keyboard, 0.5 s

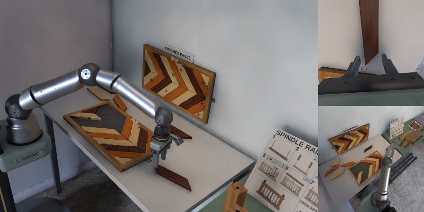R 56 839 1014, -1 100 -1, -53 -2 -85, 53. Base. Camera 888, 3 49 87, 100 -6 0

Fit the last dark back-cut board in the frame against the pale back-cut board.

> d21 f27 s15 i1 e2
